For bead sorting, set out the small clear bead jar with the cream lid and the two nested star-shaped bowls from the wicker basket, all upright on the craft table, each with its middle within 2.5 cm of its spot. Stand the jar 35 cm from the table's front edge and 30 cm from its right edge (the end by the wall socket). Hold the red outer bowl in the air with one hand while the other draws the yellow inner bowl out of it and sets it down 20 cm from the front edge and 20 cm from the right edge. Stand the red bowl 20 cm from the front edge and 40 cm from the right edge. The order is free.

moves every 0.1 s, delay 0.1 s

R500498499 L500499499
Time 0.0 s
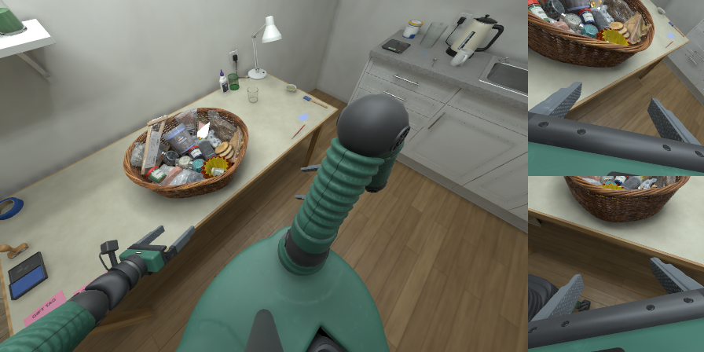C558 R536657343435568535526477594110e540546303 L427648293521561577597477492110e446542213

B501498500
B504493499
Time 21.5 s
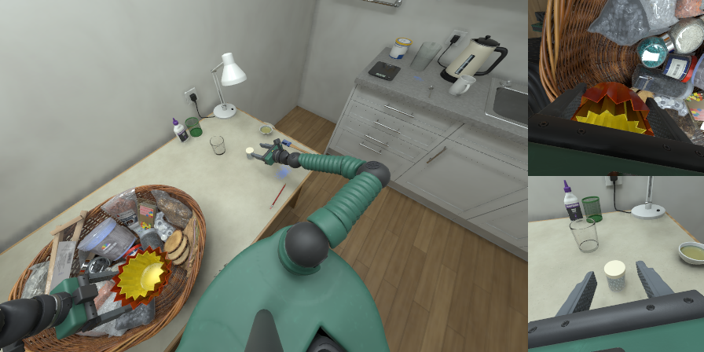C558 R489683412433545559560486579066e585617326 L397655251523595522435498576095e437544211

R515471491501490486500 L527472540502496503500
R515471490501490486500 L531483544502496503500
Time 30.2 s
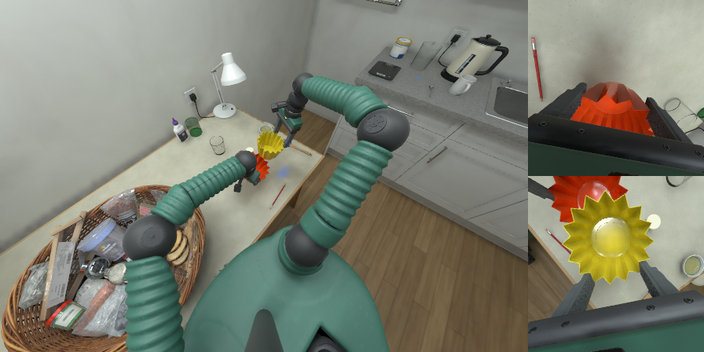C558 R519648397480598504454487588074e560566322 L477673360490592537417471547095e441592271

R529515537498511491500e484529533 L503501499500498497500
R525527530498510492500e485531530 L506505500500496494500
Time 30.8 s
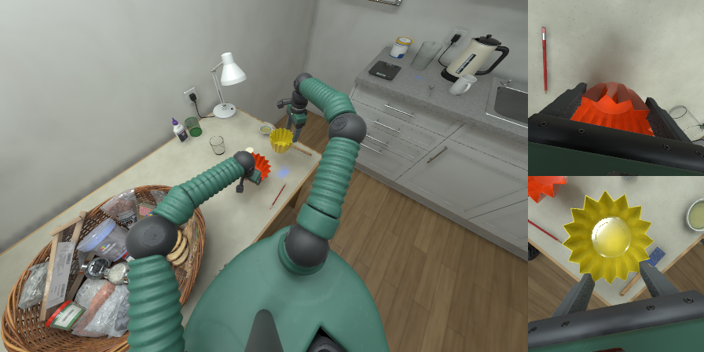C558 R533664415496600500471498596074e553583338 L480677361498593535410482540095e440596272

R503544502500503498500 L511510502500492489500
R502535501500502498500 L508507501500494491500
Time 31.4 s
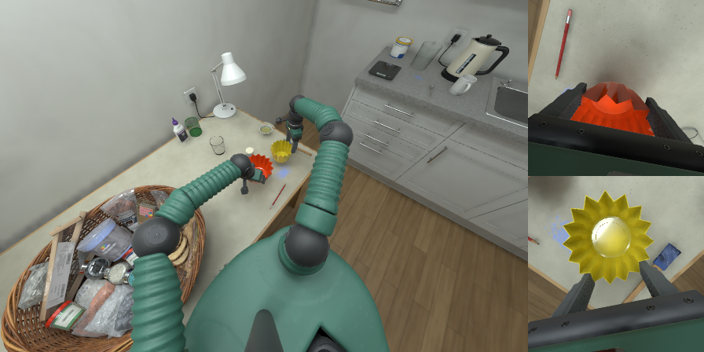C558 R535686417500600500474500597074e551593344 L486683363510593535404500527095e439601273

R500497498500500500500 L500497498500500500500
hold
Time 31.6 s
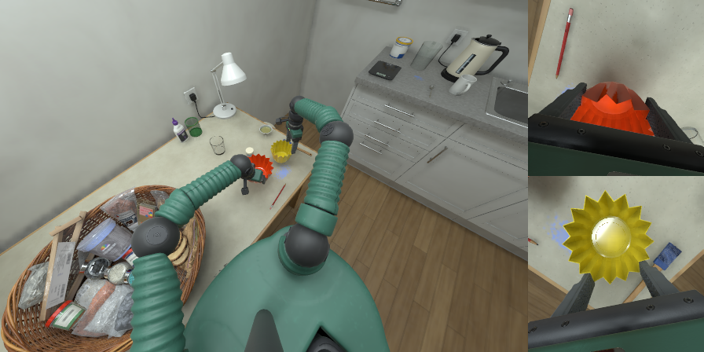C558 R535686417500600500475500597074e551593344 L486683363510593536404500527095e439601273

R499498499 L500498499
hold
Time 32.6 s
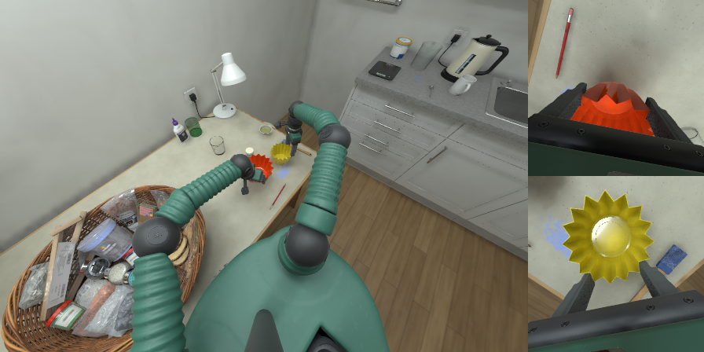C558 R535692418500600500475500597074e552597345 L486683363510593535404500527095e439601273

hold
R500498499
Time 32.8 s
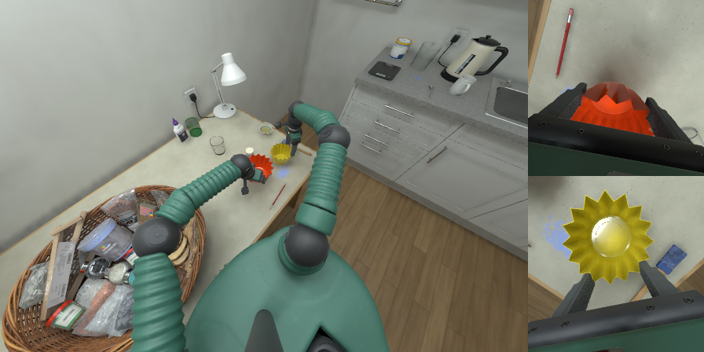C558 R535692418500600500475500597074e552597345 L486683363510593535404500527095e439601274

hold
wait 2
R500499498500500500514
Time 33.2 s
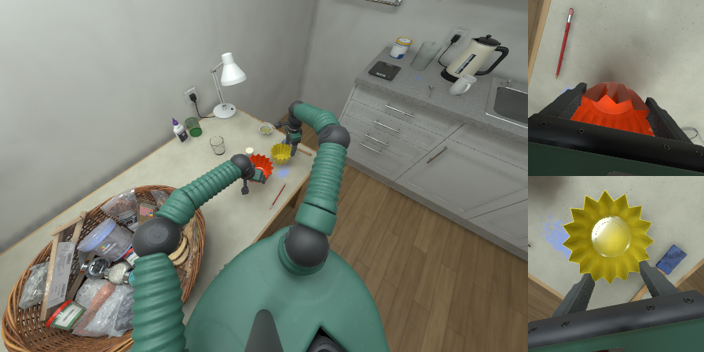C558 R535692418500600500475500597074e552597345 L486683363510593535404500527095e439601273

hold
hold
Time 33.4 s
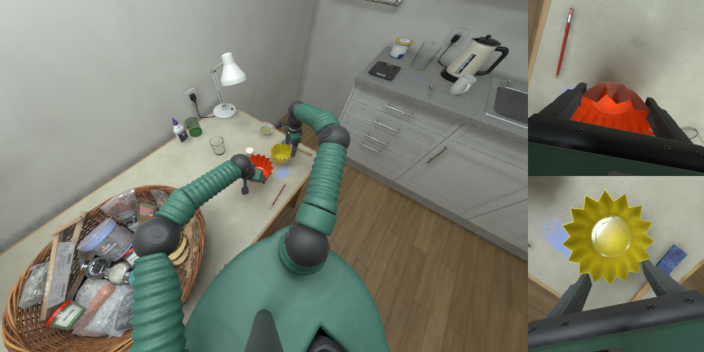C558 R535692418500600500475500597088e552597345 L486683363510593535404500527095e439601273

hold
R500497498
R500491498 L500503498
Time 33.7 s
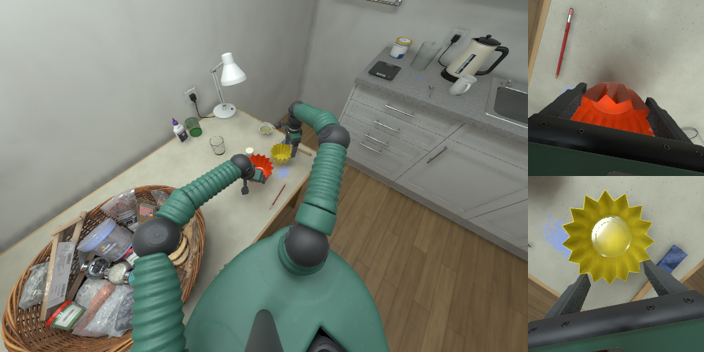C558 R535692418500600500475500597088e552598345 L486683363510593535404500527095e439601273

R501483498501500500500 L500509498
R504472497503500500500 L500515498
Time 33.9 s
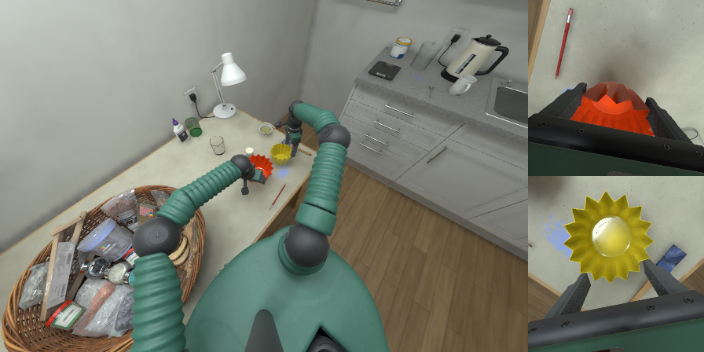C558 R535691418500600500475500597088e552597345 L486684363510593535404500527095e439602273

R508463496505500499500 L499518498e502515504
R514460496510500498500 L500520498e500522504
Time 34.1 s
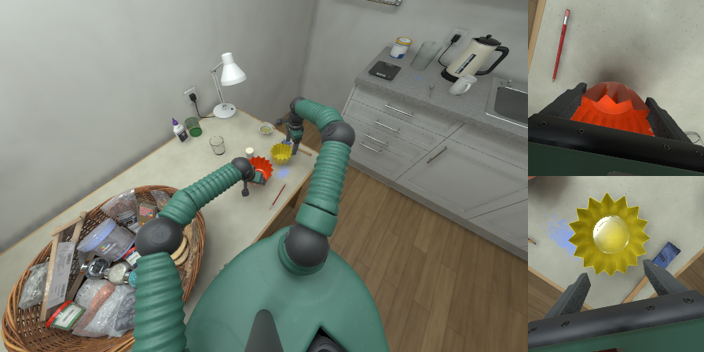C558 R536685417500600503475498597088e553593343 L486688363510593535404500527095e439603273

R520462495514500498500 L500519498e500520503
R522466494515500498500 L499515498e501516503
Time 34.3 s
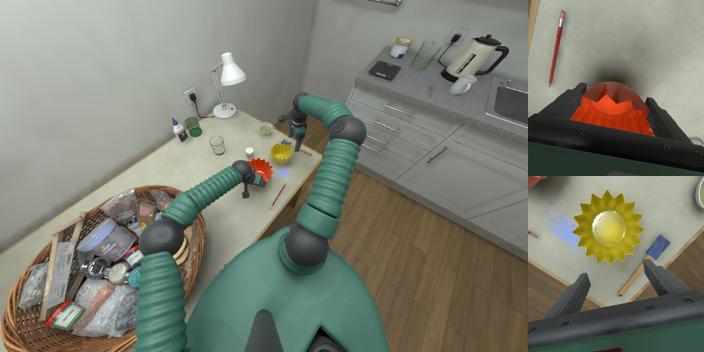C558 R540677417502599511475490596088e555585339 L486693363510593535404500527095e439607274

R522469494514500498500 L500509498e501512502
R517476496511500499500 L500506498500500500500
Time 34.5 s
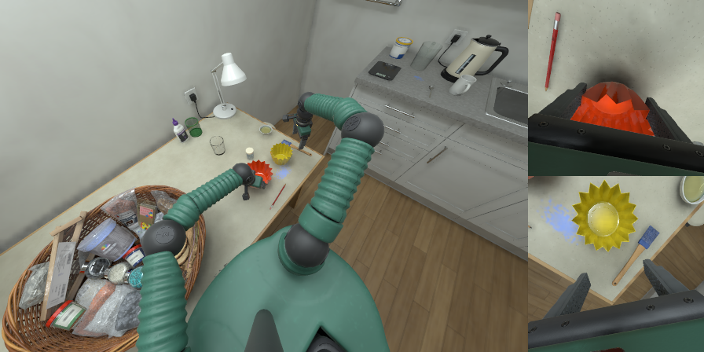C558 R544670416504598522474480595088e559576332 L486696363510593535404500527095e438610275

R511483497507500499500 L499505499
R505490498 L500503499
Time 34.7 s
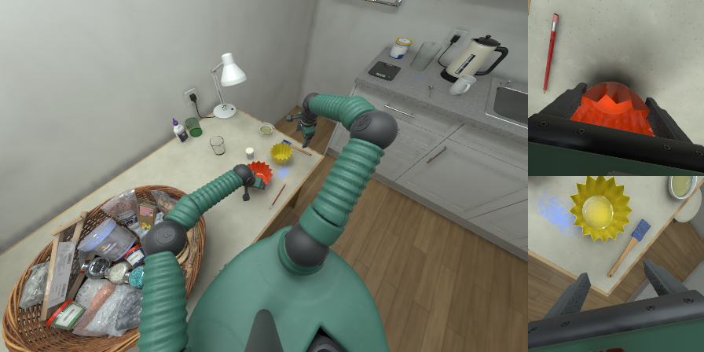C558 R548666416504596529474473593088e561571326 L486698363510593535404500527095e438612275

R502496499501500500500
hold
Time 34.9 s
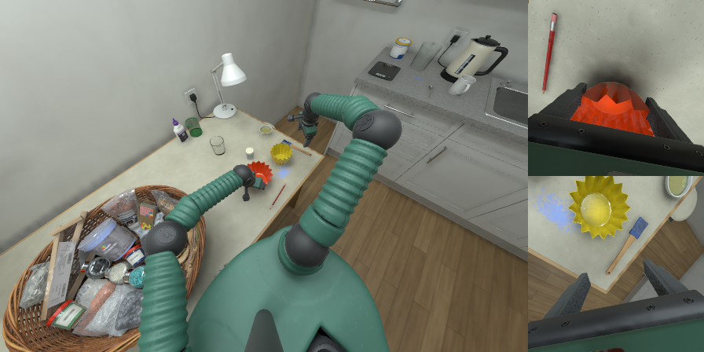C558 R548665416505595530474472592088e561569324 L486698363510593536404500527095e439612275

hold
hold
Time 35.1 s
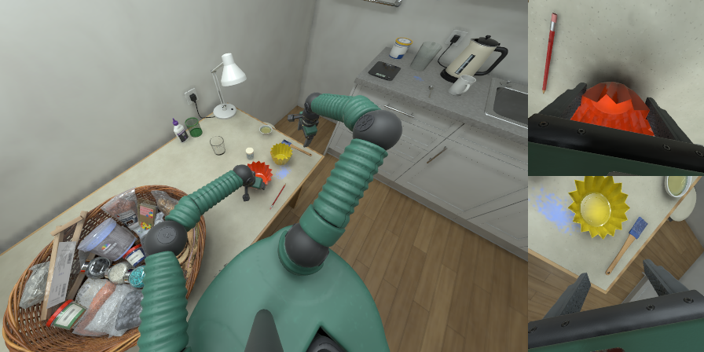C558 R549665416505595531474472592088e561569324 L486698363510593535404500527095e439612275

L500498499500500500500
hold
hold
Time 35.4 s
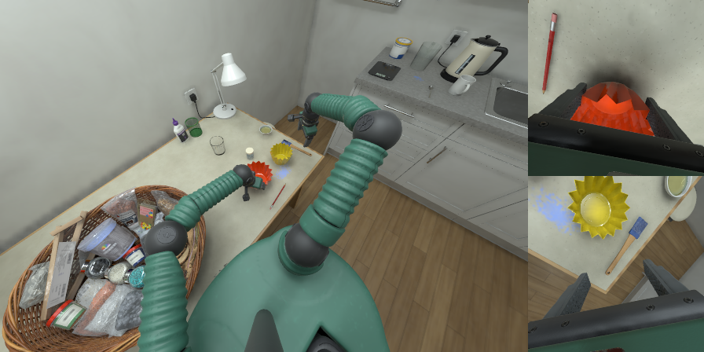C558 R548665416505595530474472592088e561569324 L486698363510593535404500527095e439612275

hold
hold
L500499498500500500515
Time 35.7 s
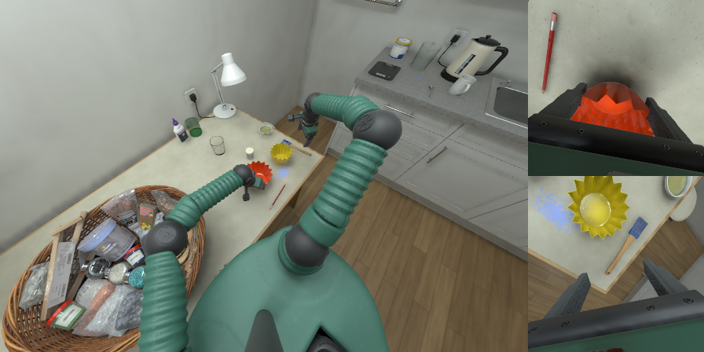C558 R548665416505595530474472592088e561569324 L486698363510593535404500527095e439612275

hold
hold
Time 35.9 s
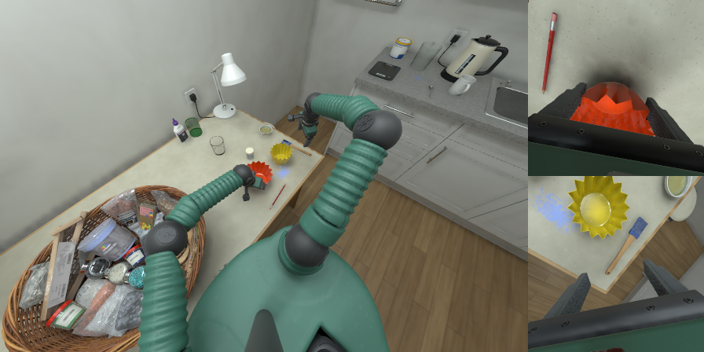C558 R548665416505595530474472592088e561569324 L486698363510593535404500527104e439612275

hold
L500494497
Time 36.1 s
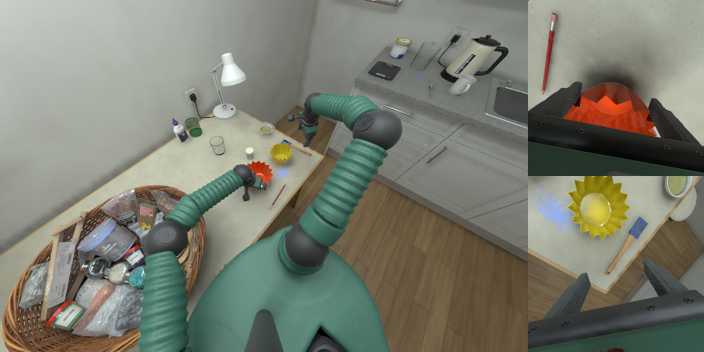C558 R548665416505595530474472592088e561569324 L486698363510593535404500527110e439612275

L499487493
L498477489
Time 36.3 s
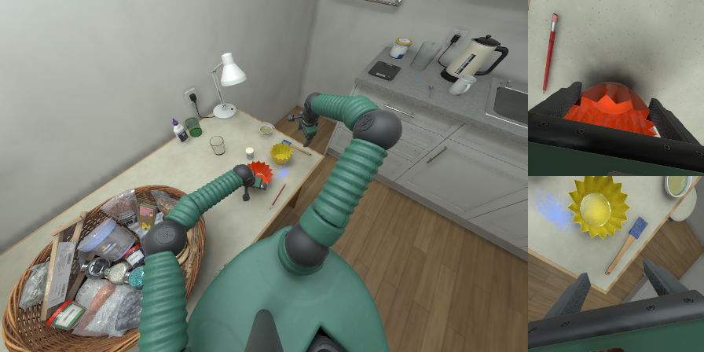C558 R548665416505595530474472592088e561569324 L486697362510593535404500527110e439612275

L497469486
L498462481e486476491
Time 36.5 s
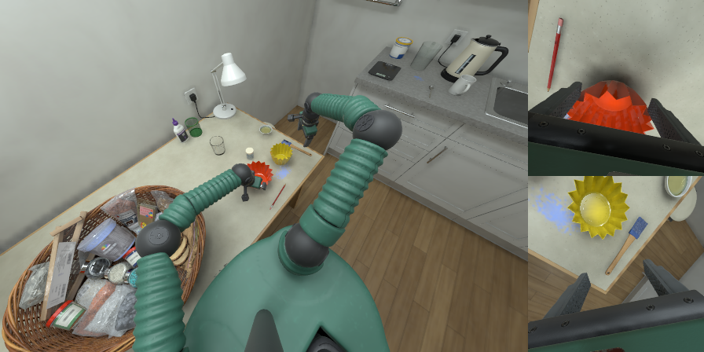C558 R548665416505595530474472592088e561569324 L485692360510593535404500527110e436608274

L498457475e483472487
L499456471e484470485
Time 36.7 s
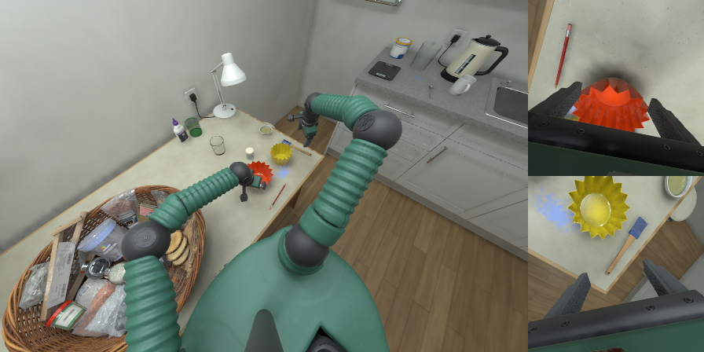C558 R548665416504595530474472592088e561569324 L485684356510593536404500527110e433603272

L500457471
L500464476
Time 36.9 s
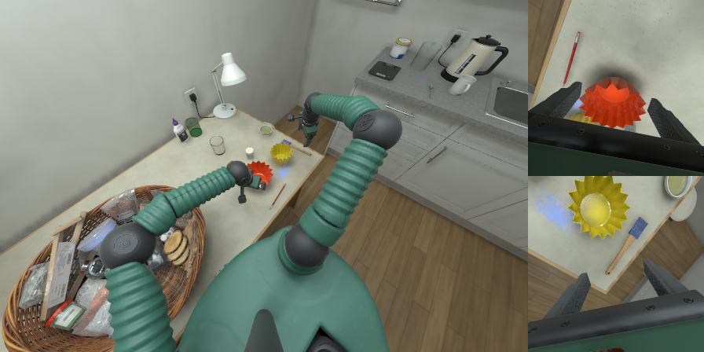C558 R548665416504595530474472592088e561569324 L485675350510593536404500527110e429596268

L500473483
L500484489
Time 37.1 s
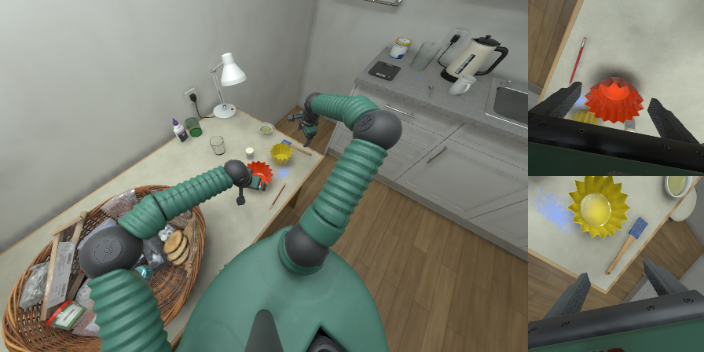C558 R548665416504595530474472592088e561569324 L484668346510593536404500527110e427590265

R500498499
L500497498
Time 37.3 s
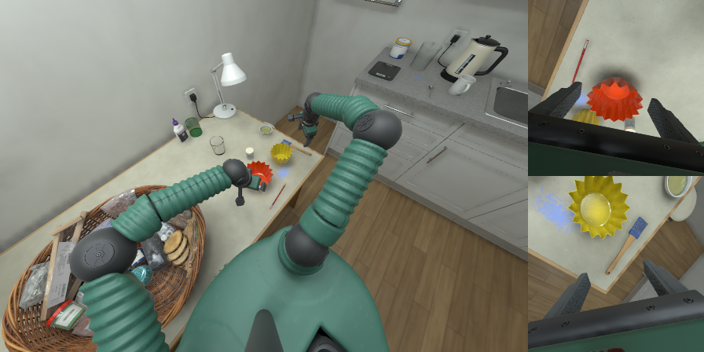C558 R549665416505595530474472592088e561569324 L485666345510593535404500527110e426587263

hold
hold
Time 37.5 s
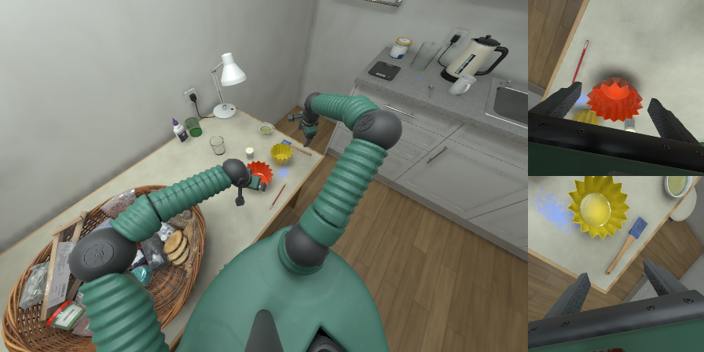C558 R549665416505595530474472592088e561569324 L485666345510593535404500527110e426587263

hold
hold
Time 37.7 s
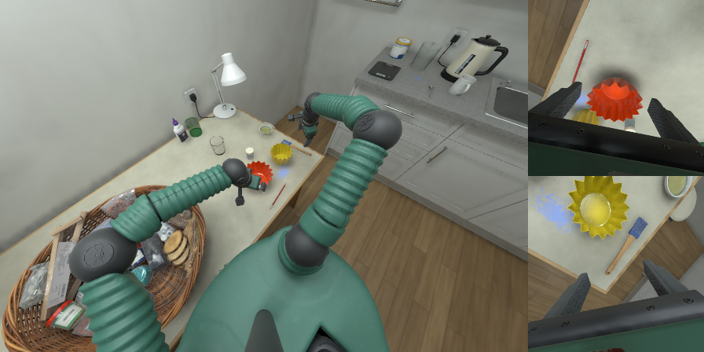C558 R549665416505595530474472592088e561569324 L485666345510593535404500527110e426587263

hold
hold
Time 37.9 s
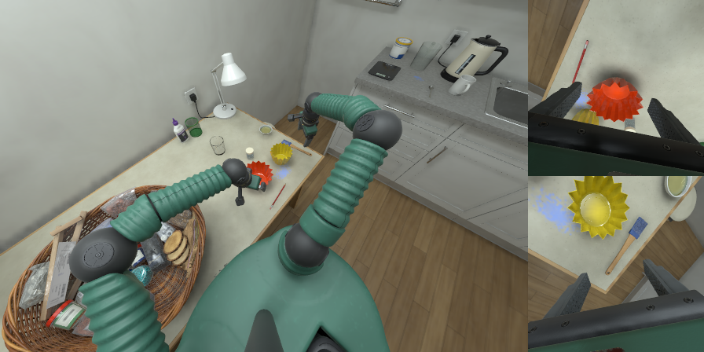C558 R549665416505595530474472592088e561569324 L485666345510593535404500527110e426587263

hold
hold
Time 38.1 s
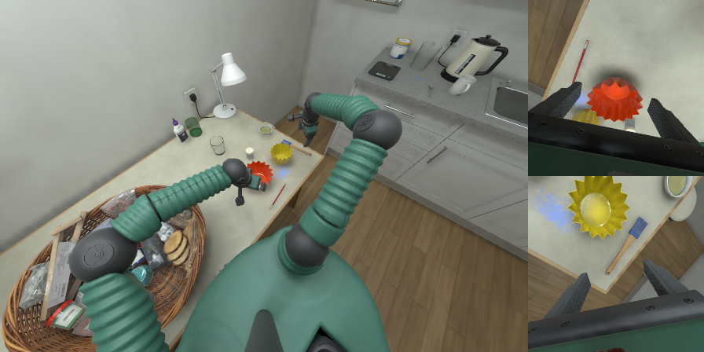C558 R549665416505595530474472592088e561569324 L485666345510593535404500527110e426587263

done
